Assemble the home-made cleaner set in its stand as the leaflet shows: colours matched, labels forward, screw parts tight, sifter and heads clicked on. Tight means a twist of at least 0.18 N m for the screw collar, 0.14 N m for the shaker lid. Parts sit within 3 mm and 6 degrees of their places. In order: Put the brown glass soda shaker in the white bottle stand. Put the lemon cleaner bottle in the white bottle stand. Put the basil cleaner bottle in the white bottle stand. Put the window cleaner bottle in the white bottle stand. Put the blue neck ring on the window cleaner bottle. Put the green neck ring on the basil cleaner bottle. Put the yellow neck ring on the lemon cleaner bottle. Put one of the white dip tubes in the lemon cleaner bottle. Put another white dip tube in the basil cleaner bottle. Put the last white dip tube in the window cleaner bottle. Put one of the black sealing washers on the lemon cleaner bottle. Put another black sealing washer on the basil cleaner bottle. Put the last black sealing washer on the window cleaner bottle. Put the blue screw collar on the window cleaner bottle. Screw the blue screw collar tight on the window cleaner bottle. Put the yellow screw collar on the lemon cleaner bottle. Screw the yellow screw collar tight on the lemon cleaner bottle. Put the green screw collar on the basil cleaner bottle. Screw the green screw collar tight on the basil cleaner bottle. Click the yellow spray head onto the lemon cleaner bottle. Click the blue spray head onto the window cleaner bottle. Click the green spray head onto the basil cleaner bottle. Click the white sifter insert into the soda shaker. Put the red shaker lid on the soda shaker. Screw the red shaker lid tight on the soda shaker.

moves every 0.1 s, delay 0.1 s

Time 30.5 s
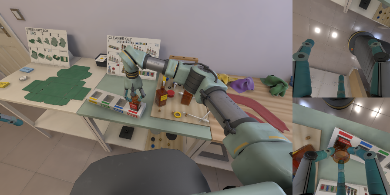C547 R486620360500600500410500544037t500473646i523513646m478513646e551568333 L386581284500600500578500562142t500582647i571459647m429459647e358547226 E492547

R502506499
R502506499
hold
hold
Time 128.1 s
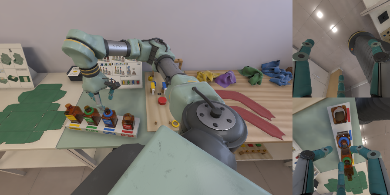C547 R454598333500600500427500432052t500466646i530517646m471517646e514559366 L382580188500600500513500599142t500582647i571459647m429459647e402547126 E448547

hold
R502499500
hold
L502496500
Re499500499 L501493500e499494501
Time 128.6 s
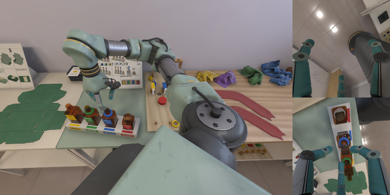C547 R455598333500600500427500431052t500466646i530517646m471517646e514559366 L382580188500600500513500599142t500582647i571459647m429459647e402547126 E448547

R501500500e499498499 L501490500e499490501
Re500497499 L501486500e499486501
Re501496499 L502483500e499483501
Re501495499 L502480500e499480501
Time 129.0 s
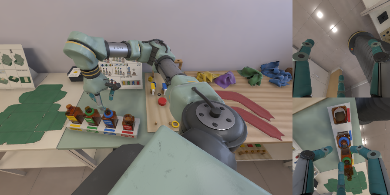C547 R455601333500600500427500431052t500466646i530517646m471517646e514561366 L382580188500600500513500599142t500582647i571459647m429459647e402546126 E448547

Re502493499 L502477500e499477501
Re502492498 L501475500e499475501
Re502491498 L501472500e499472501
Re502491498 L501471499e499471501
